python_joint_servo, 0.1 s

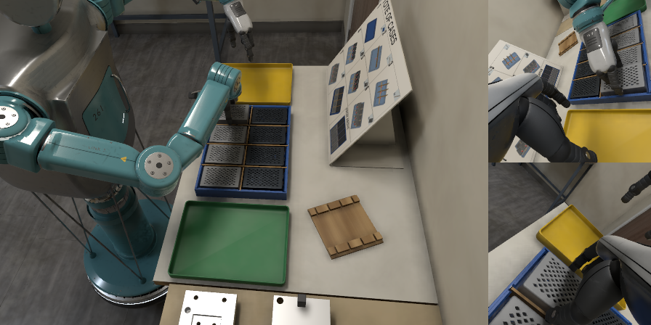R joints 75 4 -72 82 76 -68 -20, 450 121 49, -1 -2 -100, -1 100 -2, 42, tips 14 8 125, 15 85 125, 6 45 63. L joints 91 72 -73 114 97 -63 -8, 475 265 158, 0 0 -100, -65 76 0, 51, tips 15 -1 124, 15 -92 126, 6 -43 74. Torso joints 267. Base. Camera 647 -716 826, -13 63 -76, 99 11 -8
right.servo_j([1.316, 0.067, -1.255, 1.434, 1.330, -1.184, -0.342])
right.gripper.move(0.042)
right.move_thumb(0.014, 0.008, 0.125)
right.move_index(0.015, 0.085, 0.125)
right.move_middle(0.006, 0.045, 0.063)
left.servo_j([1.590, 1.255, -1.277, 1.997, 1.686, -1.094, -0.142])
left.gripper.move(0.051)
left.move_thumb(0.015, -0.001, 0.124)
left.move_index(0.015, -0.092, 0.126)
left.move_middle(0.006, -0.043, 0.074)
torso.move(0.267)
base.move(0.000, 0.000, 0.000)

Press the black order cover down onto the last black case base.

right.servo_j([1.316, 0.061, -1.249, 1.413, 1.345, -1.185, -0.367])
right.gripper.move(0.027)
right.move_thumb(0.014, 0.019, 0.124)
right.move_index(0.016, 0.074, 0.126)
left.gripper.move(0.052)
